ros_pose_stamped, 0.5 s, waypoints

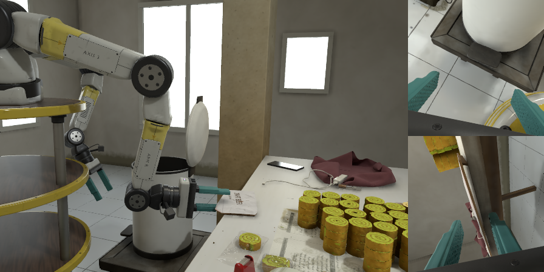R 653 -307 612, 95 -29 -9, -8 8 -99, 40. L 372 232 494, 41 -23 -88, -50 -87 0, 110. Camera 191 -1103 965, 43 89 -17, 90 -43 2
right_pose: {position: {x: 0.6529, y: -0.3070, z: 0.6120}, orientation: {x: -0.427, y: 0.604, z: -0.529, w: 0.416}}
right_gripper: {position: 0.0403}
left_pose: {position: {x: 0.3721, y: 0.2318, z: 0.4943}, orientation: {x: 0.937, y: -0.251, z: 0.234, w: 0.060}}
left_gripper: {position: 0.1098}

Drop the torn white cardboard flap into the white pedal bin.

right_pose: {position: {x: 0.6524, y: -0.3075, z: 0.6123}, orientation: {x: -0.427, y: 0.604, z: -0.529, w: 0.416}}
right_gripper: {position: 0.0003}
left_pose: {position: {x: 0.3721, y: 0.2319, z: 0.4943}, orientation: {x: 0.937, y: -0.251, z: 0.235, w: 0.060}}
